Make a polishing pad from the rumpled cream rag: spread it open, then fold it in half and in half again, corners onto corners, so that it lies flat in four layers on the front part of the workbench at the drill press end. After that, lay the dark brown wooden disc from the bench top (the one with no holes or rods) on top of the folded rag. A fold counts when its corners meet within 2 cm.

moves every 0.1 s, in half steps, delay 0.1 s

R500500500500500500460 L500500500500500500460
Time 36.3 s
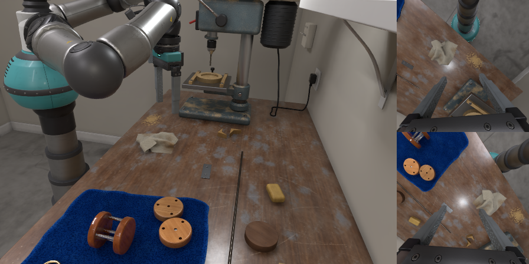C527 R481571415500600499445501583080e459531356 L465558483501600500445501584080e422510533

R499504502502500501460 L499506497500496500460
R497512507506498505460 L494518493497488501460
R494526515511494509464 L489536486495476502460
R491538520518490514500 L484554482494464504460
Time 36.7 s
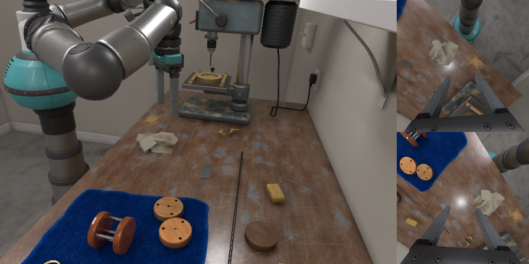C527 R480574417496600503443495582053e458532355 L464562481500600498438502578050e422512534

R487550525522490519500 L480570476491454505500
R485556528525488522500 L476578470491448505500
R484558530527488523500e489524495 L474582469491446505500
R486558531527488523500e493520497 L474582469489444504500
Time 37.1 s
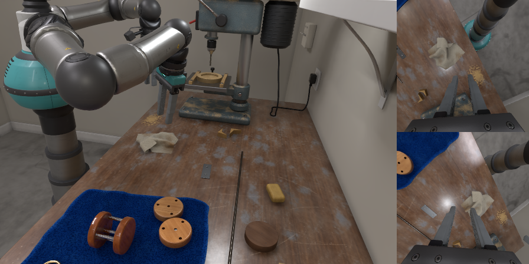C527 R477584422482597518439475575035e456535354 L460576476499600492416503555019e422517535

R486558531527486523500e503508503 L474584469489442506500
R485558533528486521500e508496506 L476582470489444506500
R484558530526488520500e518492514 L476580470491446505500
R488552527524488519500 L480572471492450503500
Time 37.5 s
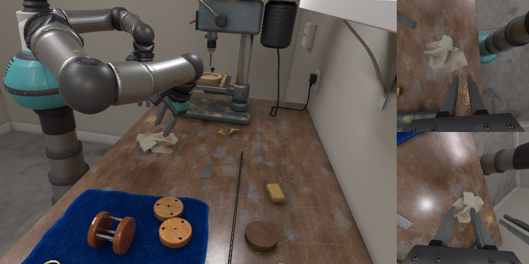C527 R473596429463586534439450561035e457537354 L455594469500599484401502516019e422527537

R490540522519490515500 L482556477492460503500
R494530515513494510500 L489538486495472502500
R497516507506498505500 L492520492497486501500
R499506502 L497508497
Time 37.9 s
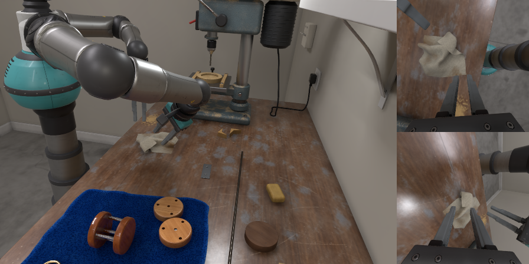C527 R471604434451577541442436550035e463532359 L452605465502598480401500490019e422535537

hold
L500500500500498500500
hold
hold
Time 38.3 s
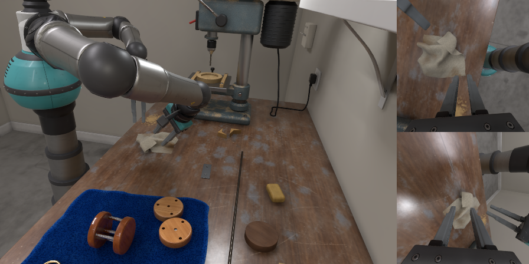C527 R471604434451577542442436550035e463532359 L451605465503598480401500489019e422536537

R499500502
R492506508 L502506501
R485512515e511488509 L503512499500502500500
R477522523e518478519 L502522496
R473528525e525472527 L499526493
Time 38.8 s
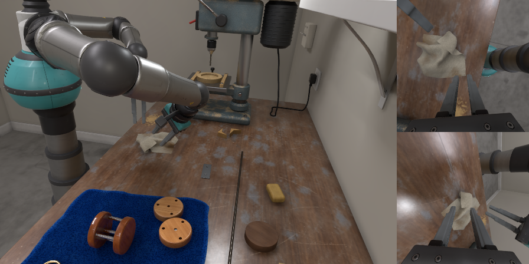C527 R469606436451577542442436550035e466529362 L452607465502598480401500489019e422537537

R478530521501500498500e526478529 L500528491
R484526517e522486525 L501524492
R489518510e513494515 L501516494
R495508506e506502507 L502508496
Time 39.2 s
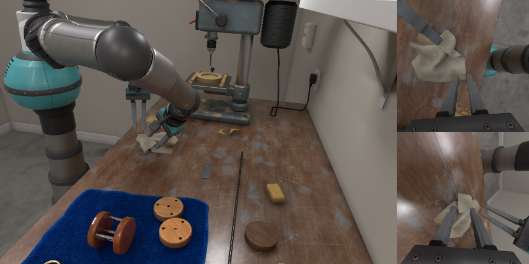C527 R464612440451577542442436550035e470526367 L452613463502598480401500489019e423540535

Re503500503 L501502498
hold
hold
R498502499500500500465
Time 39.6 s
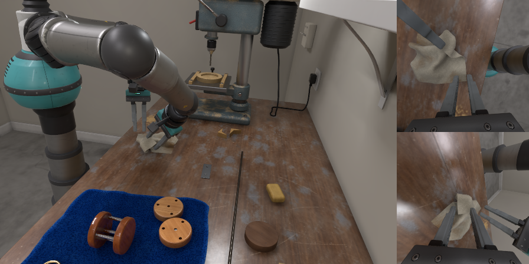C527 R464612441452577542442436550035e471525367 L452613463502598480401500489019e423540535

hold
hold
hold
hold
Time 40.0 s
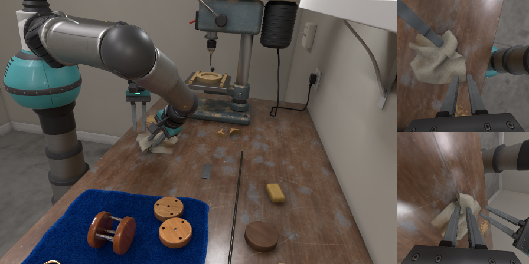C527 R464612441452577542442436550011e471526367 L452613463502598479401500489019e423540535

hold
hold
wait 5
R501498498
R503496499
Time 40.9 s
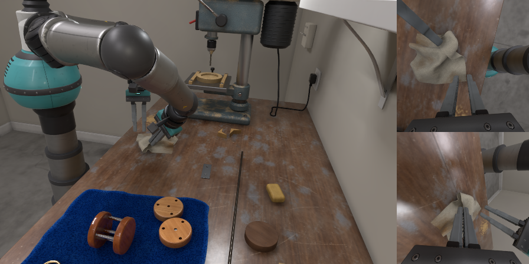C527 R464612441452577542442436550002e471526367 L452613463502598480401500489019e423540535

R503492497
R510482493
R512472488
R512472488
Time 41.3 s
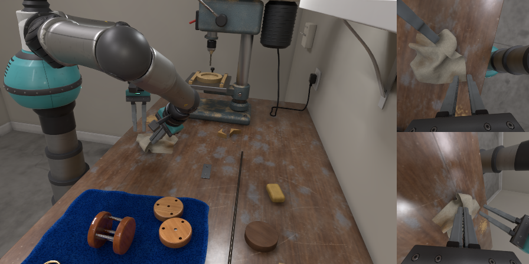C527 R465610440452577542442436550002e469526365 L452613463502598479401500489019e423540535

R509480491
R504490495
hold
hold
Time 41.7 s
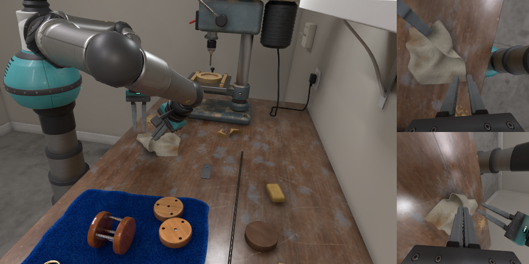C527 R467606438452577542442436550002e466528362 L452613463502598479401500489019e423540535

hold
hold
L500504500
L500522500
L500538500
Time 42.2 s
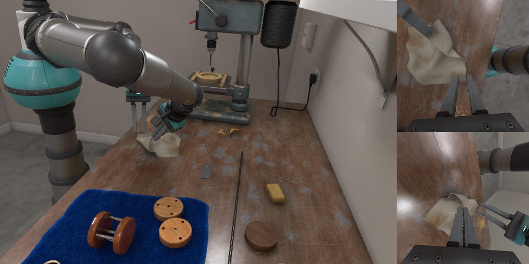C527 R467606438452577542442436550002e466528362 L452615463502598479401500489019e423541535

L499532502
L499516502
R503500499 L499514502499498502500
L497510501
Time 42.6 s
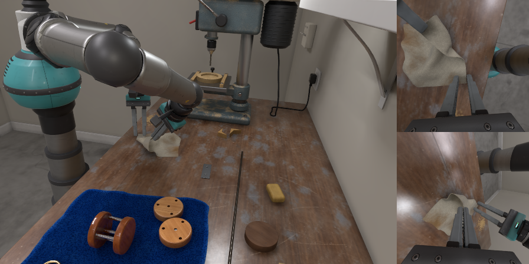C527 R467606438452577542442436550002e466528362 L452617463503598479401501489019e423543535

L497506501
L499506502501500503495
hold
L497504503501500503495
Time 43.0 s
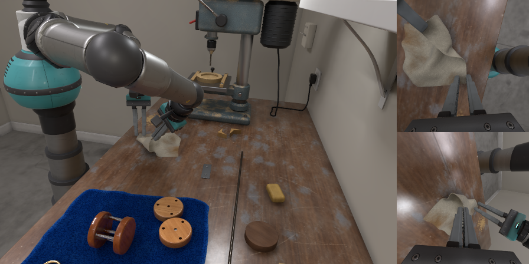C527 R467606438452577542442436550002e466528362 L452617463503598479401500489014e423543534

hold
L497504501499500502497
L497506501
L496506500500500500497
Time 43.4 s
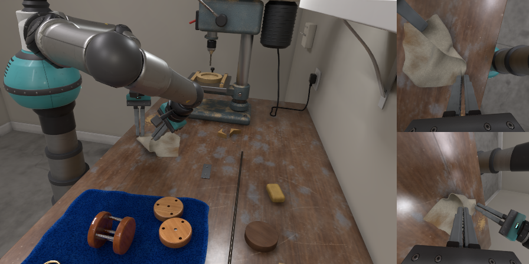C527 R467606438452577542442436550002e466528362 L452617463502598479401500489005e423543535

L496504500
hold
hold
R499492497501496498500 L498494499
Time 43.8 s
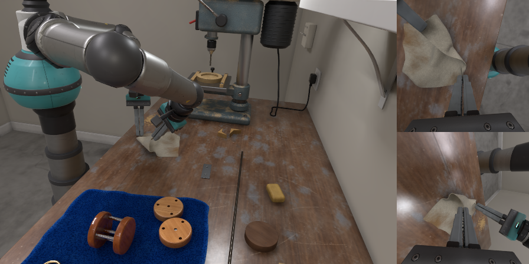C527 R467606438452577542442436550002e466528362 L452617463503598479401501489002e423543535

R498482495502490495500 L498482495499498502505
R496468489504482486500 L500460491497494501500
R497460483506474481500 L499444488498492499500
R494454480506468476500 L500436485498490499500
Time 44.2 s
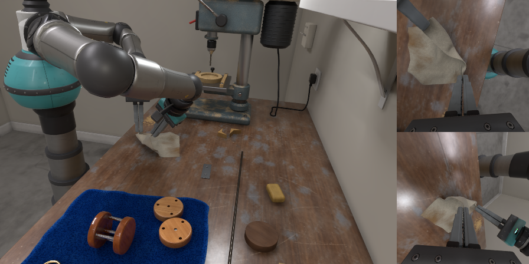C527 R467600436454580539430441540002e460535357 L452610461503597478401500485002e423539535

R494454475508464473500 L499436482497488501500
R494454473509462469500 L499438482497488501500
R494456473509460469500 L500438480496488498500
R494458473509458471500 L500442480496488498500
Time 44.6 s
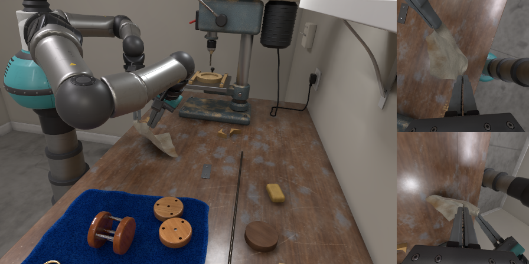C527 R466590430464587533411457514002e453546354 L451596457506597476403500477002e425533534

R494458473510456472500 L498444479496486500500
R492460473512456473500 L498446479497486501500
R492462473514458473500 L499448478497488501500
R494466473512460477500e483514495 L500452480496488498500
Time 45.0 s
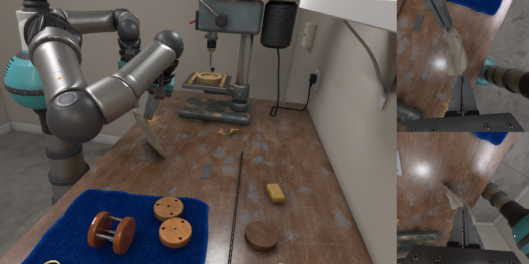C527 R465583425472591531404475486002e450551353 L451586453508596475405499468002e426528533

R495470478511464481500e484498491 L501458483496488498500
R496476485508472486500e487494490 L499468487498492499500
R498484490507484490500e490496493 L500480491497494501500
R501494494502492495500 L500492496
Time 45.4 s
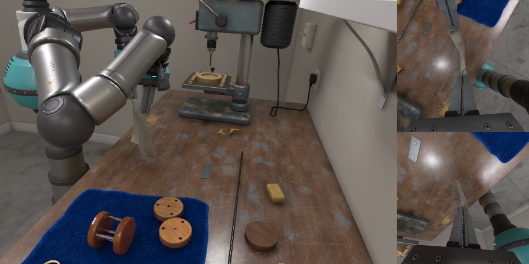C527 R464577421477592532408490462002e446553352 L451577450510596473408499462002e427523531

hold
R500500500
hold
hold
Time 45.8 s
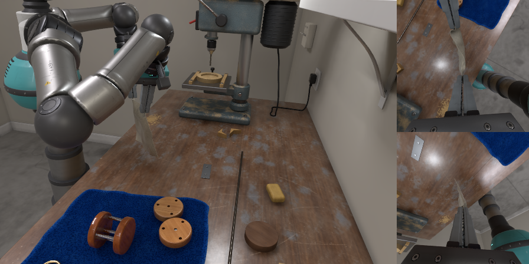C527 R464576420477592532409491460002e445552351 L451577449510596473408499461002e427523531

hold
hold
hold
hold
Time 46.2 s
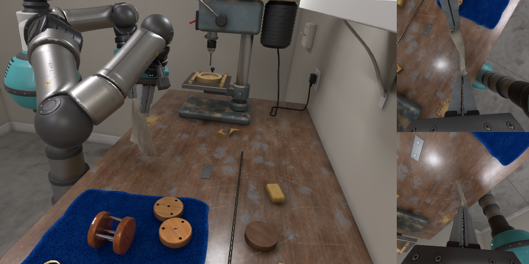C527 R464576420477592532409491460002e445552351 L451577449510596473408499461002e427523531

hold
hold
hold
hold
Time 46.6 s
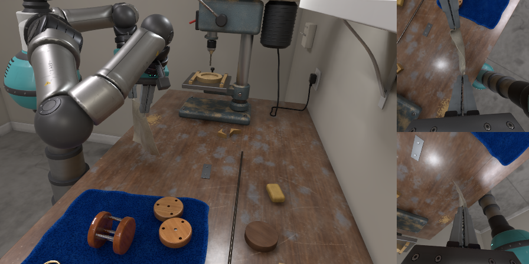C527 R464576420477592532409491460002e445552351 L451577449510596473408499461002e427523531

hold
hold
hold
hold
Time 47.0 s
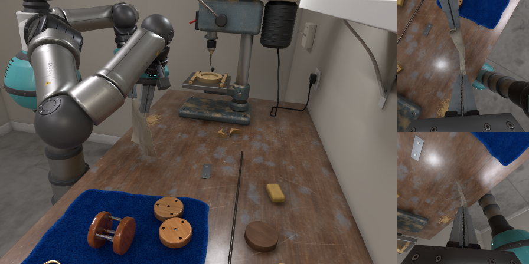C527 R464576420477592532409491460002e445552351 L451577449510596473408499461002e427523531

hold
hold
hold
hold
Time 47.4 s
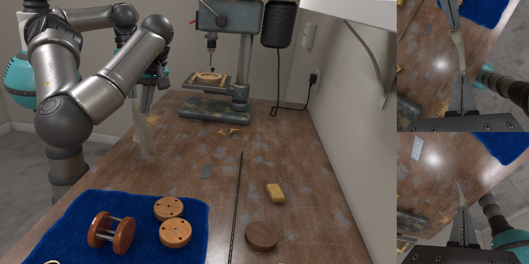C527 R464576420477592532409491460002e445552351 L451577449510596473408499461002e427523531

hold
hold
hold
hold
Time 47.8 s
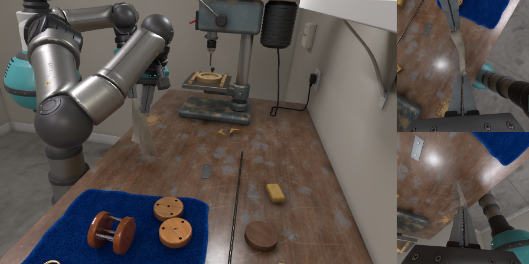C527 R464576420477592532409491460002e445552351 L451577449510596473408499461002e427523531

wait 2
R507504503 L509504504
R518510508496500498500 L518508508499500502500
R531520514495500498500 L531518514498500505500
R544528519495500498500 L544526519496500509500
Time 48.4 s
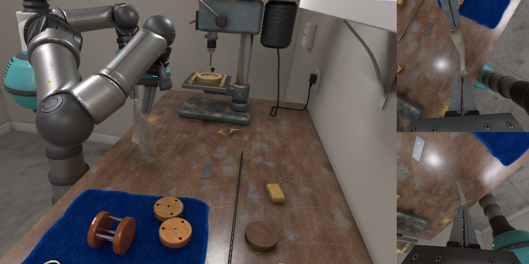C527 R466578421478593530409491461002e448549352 L454578451509596472408498461002e427525531

R553536524495500498500 L553534524496500509500
R559544524494500499500 L557542525496500509500
R559552524494500504500 L557550523496500509500
R559558524497500507500 L557558523496500509500
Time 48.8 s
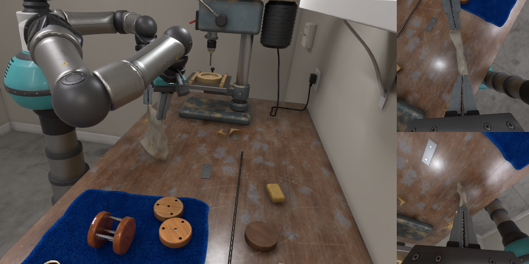C527 R478586426477594526409488461002e458537355 L465586456502595469408490461002e428532530

R557560525497500507500 L555562524497500507500
R555560524498500505500 L553560524497498507500
R555554524498500504500 L551554523497498507500
R553548524498502504500 L552546521498500505500
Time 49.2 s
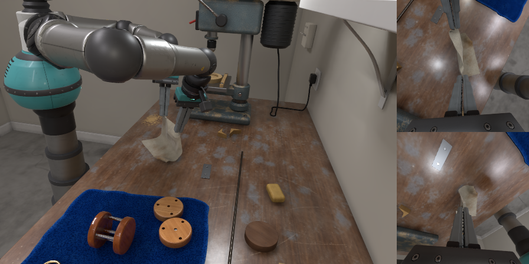C527 R489599431471593523410482461002e471521368 L477599461496594466410482461002e430541525

R550540525498502504500e551470577 L550538520498500504500
R550534525498500504500e546476579 L550534520498500504500
R548530521498500504500e537494569 L547530518498500504500
R540526518e528508554 L541526516498500504500
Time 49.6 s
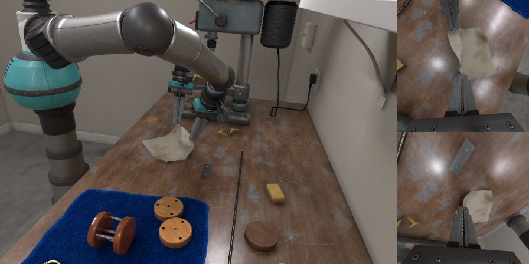C527 R499606435468592522410478462002e478517380 L486606465493593465410479462002e432544519

R528518515501500503500 L530518511
R517512510499500502524 L518510508499500502524
L508504506
R502500501 L504500502
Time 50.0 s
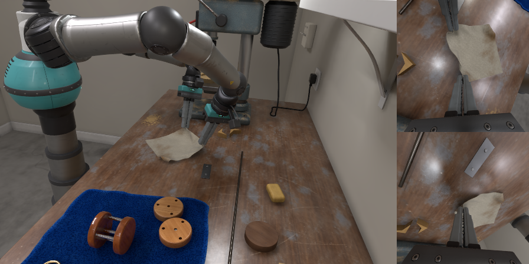C527 R506611438466592521411475462008e483519390 L493610468490593464411476462007e435546509

R501498498
hold
hold
hold
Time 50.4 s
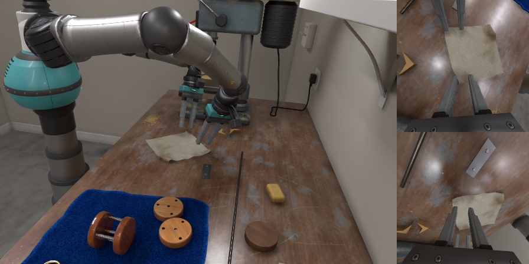C527 R506611438466592521411476462026e483519390 L493610468490593464411476462026e436546509

R498498499 L500498500
R498496499 L500496500
R496490498501498498500 L496492498503500499500
R491486496498498495500 L490486498504500495500
R480482487495500487500 L476482494507500490500
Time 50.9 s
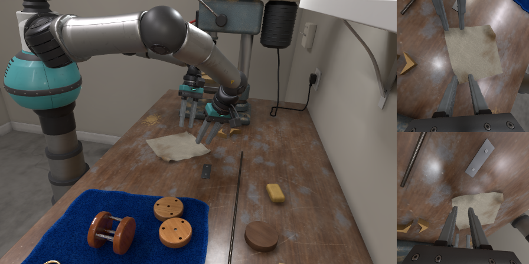C527 R505609438467592521411476461026e482517388 L493609467491593465410477462026e435545512

R466482478494500480500 L463482490509500484500
R452484470492498473500 L448486484511500481500
R446490469492498468500 L441490480512500477500
R455494478494498473500 L449494482511500481500
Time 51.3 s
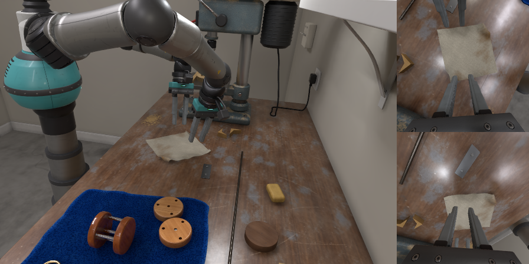C527 R497606433483597516408490462026e474511375 L484606465503596472409491461026e430541525

R468496484495498482500 L464496486508500488500
R484498491495498491500 L484500493
hold
hold
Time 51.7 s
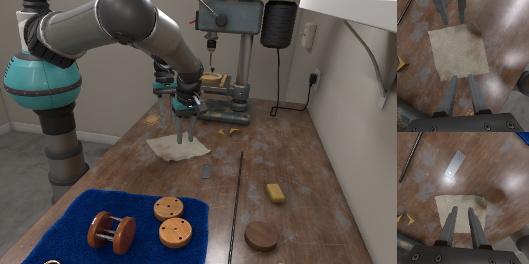C527 R491605431495599513408500461026e470510371 L478605463510597477408500460026e429539528

hold
R500502500 L501500498500500500500
R505518502500494500500 L502516496501494498500
R511536505500488500500 L504534495500488500500
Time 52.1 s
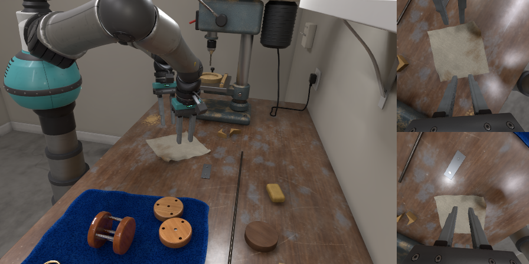C527 R492606431494599513408500460026e471511372 L478605463511597477408500460026e429540527

R513548506500484500500 L505546494500486500500
R513550506500484500500 L507550494500486500500
R507544503502490501500 L504544495500490500500
R504532502 L501532498
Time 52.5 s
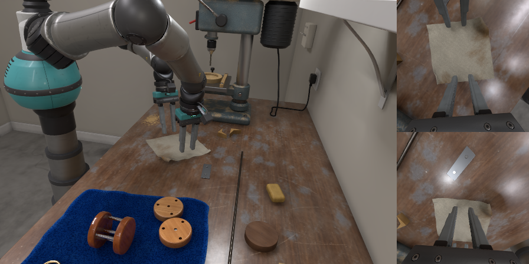C527 R494616431493599512413499450026e477514378 L479615461513597478413500451026e429545525

R502518501 L500518500
R500510500 L499514502500500500500
R500510500500500500500 L499512502
R500508500 L499510502
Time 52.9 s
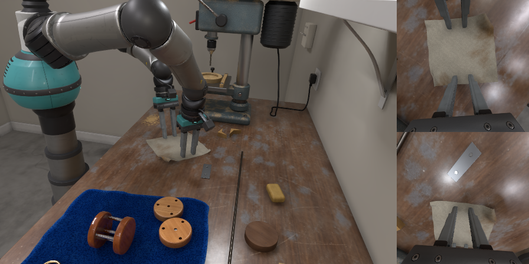C527 R494618432493599512413500450026e477514379 L479617461514596478413501450026e429546525

R500506500 L499508502
R500504500500500500495 L499508502500500500495
L499506502
L499506502501500503495
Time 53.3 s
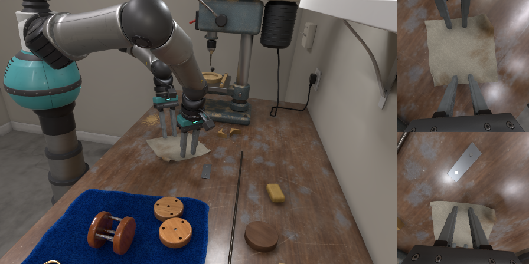C527 R494618432492599512414499449021e477514379 L479617461514596477413501450021e429546525

R501506498501502498495 L499506502501500503495
hold
R501504498500500500495 L497508501500500500495
hold
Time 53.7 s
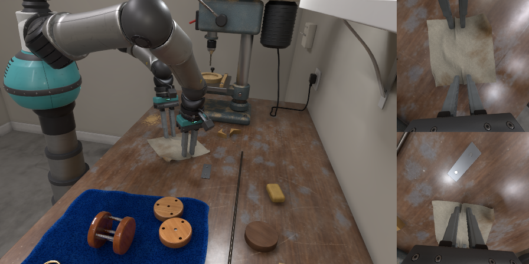C527 R494618432493599512413500450012e477514379 L480617461514596478413501450012e429546525

R500504500500500500497 L499508502499500502497
L499506502
R501506498500500500497 L499506502502500501497
hold
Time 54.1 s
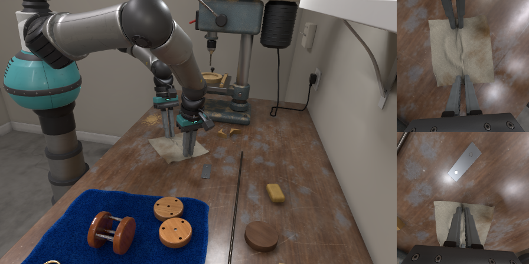C527 R494618432493599512414500450002e477514379 L479617461513596477414500450002e429546525

R499504497500500500497 L499508502502500501497
hold
R499506497
R499506497499500502505 L499506502500500500505
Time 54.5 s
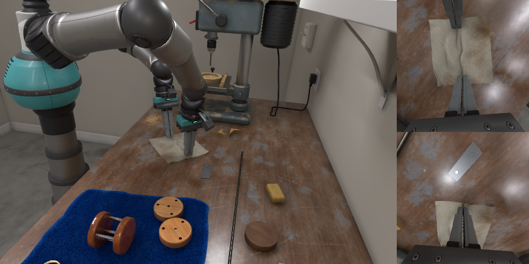C527 R494618432493599512414500450002e477514379 L479617461514597478414501450002e429546525

hold
hold
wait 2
R504496500 L505496504
R510482502 L509482509
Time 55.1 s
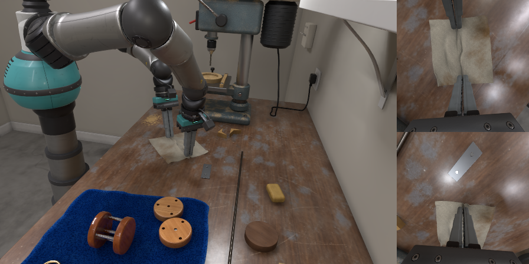C527 R495618432492599512414500449002e477514379 L480617461514597478414501450002e429546525

R521460512 L520460513
R529442517501500498500 L529442519
R540430522502500496500 L540432524501502498500
R544428524502500496500 L545430527503502497500
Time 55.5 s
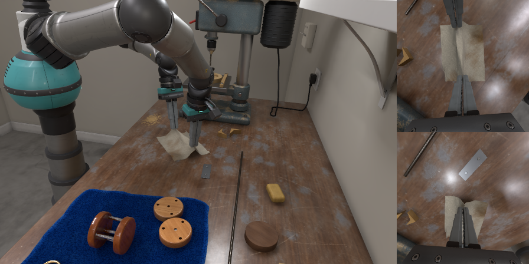C527 R501607435494599513414501450002e476511379 L486606465514596478413501450002e430540525

R543432526504500495500 L543434526505500494500
R538442523506500492500 L538442523506498492500
R521460512506500487500 L522462514507500490500
R503482499506502487500 L502484501508500486500
